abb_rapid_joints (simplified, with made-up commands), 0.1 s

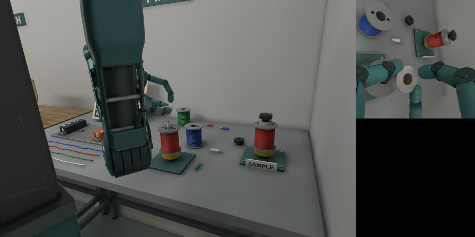R joints -68 2 143 -36 -108 123, 338 163 204, 67 -47 -58, -26 -88 40, 29, tips 0 -28 152, 11 7 147, -24 14 152. Torso joints 699. Base. Camera -126 -329 377, 68 66 -31, 68 -73 -6
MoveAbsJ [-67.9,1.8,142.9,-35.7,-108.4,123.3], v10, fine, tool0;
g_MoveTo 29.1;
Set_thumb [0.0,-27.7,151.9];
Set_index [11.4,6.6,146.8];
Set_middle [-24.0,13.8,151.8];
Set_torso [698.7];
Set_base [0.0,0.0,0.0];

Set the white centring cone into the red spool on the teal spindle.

MoveAbsJ [-66.8,-0.6,141.0,-33.3,-105.1,126.2], v100, fine, tool0;
g_MoveTo 14.1;
Set_thumb [0.0,-17.4,148.4];
Set_index [10.6,6.2,146.6];
Set_middle [-11.0,6.0,146.6];
Set_base [-0.1,0.0,0.0];
